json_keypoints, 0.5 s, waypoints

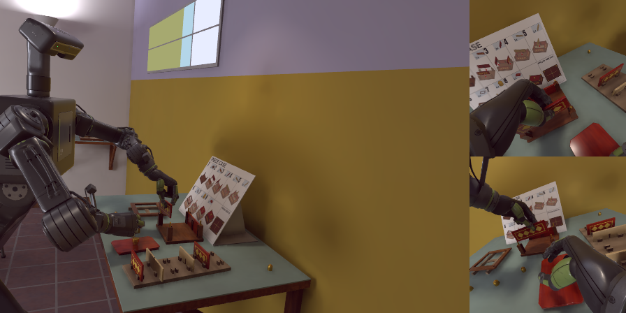R 305 22 79, 9 84 -53, 99 -1 15, 30, tips 15 25 124, 24 70 126, 6 70 126, -10 40 66, -22 39 60. L 433 110 129, 8 -31 -95, -98 -18 -3, 2, tips 14 -39 124, 21 -57 126, 4 -55 125, -10 -41 66, -22 -39 60. Base. Camera 389 -1193 535, 21 97 -15, 98 -20 10
{"right": {"points": [293.8, -78.3, 143.2, 280.1, 22.8, 75.3, 329.6, 22.2, 82.9], "thumb": [15.3, 24.6, 124.5], "index": [23.6, 69.7, 125.9], "middle": [6.3, 69.5, 125.6], "ring": [-9.8, 40.3, 66.3], "little": [-21.6, 39.2, 59.7]}, "left": {"points": [423.4, 147.9, 242.1, 422.7, 108.4, 128.3, 444.0, 112.4, 128.8], "thumb": [14.4, -39.3, 124.4], "index": [21.2, -56.7, 125.6], "middle": [3.7, -55.1, 125.0], "ring": [-9.6, -40.6, 65.6], "little": [-21.6, -38.8, 59.6]}, "base": [0.0, 0.0, 0.000]}

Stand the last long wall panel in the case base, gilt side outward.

{"right": {"points": [294.0, -78.6, 143.2, 280.3, 22.5, 75.3, 329.9, 21.9, 83.0], "thumb": [15.4, 24.4, 124.5], "index": [24.0, 69.5, 125.7], "middle": [6.2, 69.9, 125.4], "ring": [-9.9, 40.1, 65.7], "little": [-21.4, 39.3, 59.7]}, "left": {"points": [423.2, 135.3, 242.2, 423.6, 106.5, 125.3, 444.0, 109.3, 126.5], "thumb": [14.9, -48.3, 121.6], "index": [20.5, -52.4, 124.5], "middle": [3.7, -50.2, 123.1], "ring": [-9.7, -40.6, 65.7], "little": [-21.5, -38.7, 59.6]}, "base": [0.0, 0.1, 0.000]}
